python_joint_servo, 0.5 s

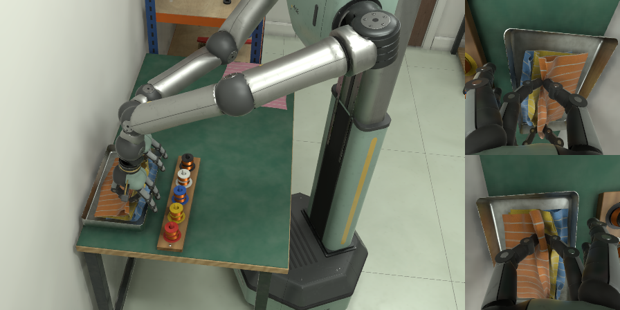R joints 39 -9 -25 49 -18 -96 -114, 613 -50 59, -5 -22 -97, -92 40 -5, 0, tips 0 -13 145, 23 78 145, 0 4 148, -23 78 145. L joints 79 5 -121 43 -51 15 -68, 674 97 60, 9 -11 -99, 91 -41 13, 0, tips 0 9 146, 23 -80 144, 0 -7 148, -23 -80 144. Torso joints 848. Base. Camera 769 1154 1294, -25 -66 -71, -95 32 4
right.servo_j([0.682, -0.164, -0.438, 0.849, -0.310, -1.670, -1.986])
right.gripper.move(0.000)
right.move_thumb(0.000, -0.013, 0.145)
right.move_index(0.023, 0.078, 0.145)
right.move_middle(0.000, 0.004, 0.148)
right.move_ring(-0.023, 0.078, 0.145)
left.servo_j([1.374, 0.092, -2.105, 0.745, -0.888, 0.265, -1.183])
left.gripper.move(0.000)
left.move_thumb(0.000, 0.009, 0.146)
left.move_index(0.023, -0.080, 0.144)
left.move_middle(0.000, -0.007, 0.148)
left.move_ring(-0.023, -0.080, 0.144)
torso.move(0.848)
base.move(0.000, 0.000, 0.000)

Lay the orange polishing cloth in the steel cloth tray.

right.servo_j([0.646, -0.163, -0.413, 0.895, -0.323, -1.676, -1.988])
right.move_thumb(0.000, 0.002, 0.139)
right.move_index(0.023, 0.079, 0.145)
right.move_middle(0.000, -0.019, 0.135)
left.servo_j([1.368, 0.082, -2.115, 0.727, -0.907, 0.287, -1.189])
left.move_thumb(0.000, 0.000, 0.142)
left.move_middle(0.000, 0.007, 0.142)
